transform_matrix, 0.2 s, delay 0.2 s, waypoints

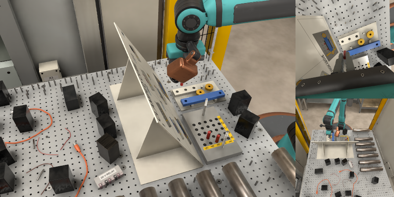R 500 -338 116, 0 0 -100, -90 43 0, 9. Base. Camera 997 151 726, -40 -56 -72, -81 58 0
matrix: -0.434 -0.901 -0.002 0.500 -0.901 0.434 0.003 -0.338 -0.002 0.003 -1.000 0.116; gripper: 0.009
base: 0.000 0.000 0.000

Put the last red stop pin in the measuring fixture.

matrix: -0.624 -0.781 0.000 0.527 -0.781 0.624 0.005 -0.229 -0.004 0.003 -1.000 0.128; gripper: 0.000
